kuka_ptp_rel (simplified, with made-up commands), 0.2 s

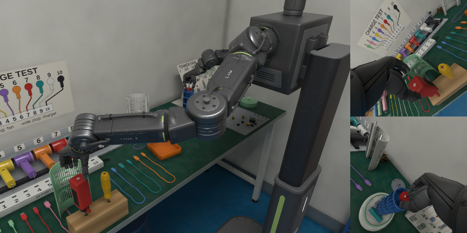R joints 53 30 -75 97 28 -66 58, 548 -54 1023, 1 1 -100, 98 22 1, 15, tips 14 20 105, 12 58 105, 5 38 58, -9 34 52, -18 33 47. L joints 134 119 -130 68 98 -56 -57, 280 707 1053, -1 9 -100, -100 4 1, 61, tips 13 -3 104, 18 -76 105, 4 -76 106, -10 -76 102, -23 -75 92. Torso joints 918. Base. Camera -360 953 1582, 62 -62 -48, -70 -72 2

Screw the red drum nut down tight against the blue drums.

R: PTP_REL {A1 0.00, A2 0.03, A3 0.01, A4 -0.05, A5 0.05, A6 0.07, A7 -0.04}
R: GRIP(16.4)
R: SET_thumb({thumb_x -8.3, thumb_y 2.1, thumb_z 0.1})
R: SET_index({index_x 8.3, index_y -1.0, index_z 0.1})
L: PTP_REL {A1 -0.06, A2 0.01, A3 0.03, A4 0.13, A5 -0.07, A6 0.03, A7 0.13}
